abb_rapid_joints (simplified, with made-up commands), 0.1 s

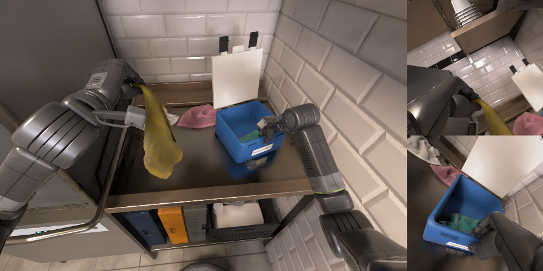R joints 27 26 -7 100 27 -86 7, 526 -291 963, 0 0 -100, 100 8 0, 6, tips 14 32 125, 21 50 124, 4 54 125, -12 57 122, -27 59 111. L joints 53 36 -39 139 10 -84 60, 468 111 1251, 71 -25 -66, -68 -1 -73, 0, tips 15 -41 125, 22 -52 126, 3 -50 126, -12 -47 122, -28 -49 109. Torso joints 383. Base. Head -6 46. Camera 72 -7 1476, 69 -7 -72, -10 -100 0
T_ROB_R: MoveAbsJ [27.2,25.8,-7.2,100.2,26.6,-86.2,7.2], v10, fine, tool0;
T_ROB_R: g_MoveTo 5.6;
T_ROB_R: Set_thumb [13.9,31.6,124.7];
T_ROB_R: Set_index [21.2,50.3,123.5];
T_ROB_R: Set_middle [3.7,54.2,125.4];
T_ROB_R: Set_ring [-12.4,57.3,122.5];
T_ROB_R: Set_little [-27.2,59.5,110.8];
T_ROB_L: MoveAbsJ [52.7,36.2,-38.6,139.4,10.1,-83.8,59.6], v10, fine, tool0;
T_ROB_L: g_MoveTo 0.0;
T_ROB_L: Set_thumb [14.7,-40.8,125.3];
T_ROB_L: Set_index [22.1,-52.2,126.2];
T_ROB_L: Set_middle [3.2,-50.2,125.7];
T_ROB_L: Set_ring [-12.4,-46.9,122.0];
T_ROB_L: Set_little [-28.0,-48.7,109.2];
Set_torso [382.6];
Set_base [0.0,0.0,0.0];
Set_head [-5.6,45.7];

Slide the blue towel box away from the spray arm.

T_ROB_R: MoveAbsJ [27.1,25.7,-6.8,100.3,25.1,-86.1,8.6], v60, fine, tool0;
T_ROB_R: g_MoveTo 0.0;
T_ROB_R: Set_thumb [24.1,71.4,105.5];
T_ROB_R: Set_index [20.6,47.6,122.1];
T_ROB_R: Set_middle [4.1,49.0,122.8];
T_ROB_R: Set_ring [-12.3,48.5,119.0];
T_ROB_R: Set_little [-31.3,50.8,108.6];
T_ROB_L: MoveAbsJ [52.7,36.1,-38.7,139.4,10.1,-83.8,59.6], v10, fine, tool0;
T_ROB_L: Set_thumb [19.5,-80.6,104.0];
T_ROB_L: Set_index [18.2,-27.8,114.6];
T_ROB_L: Set_middle [4.8,-39.5,120.1];
T_ROB_L: Set_ring [-12.4,-47.5,121.9];
T_ROB_L: Set_little [-27.9,-48.6,109.2];
Set_head [-5.6,45.8];
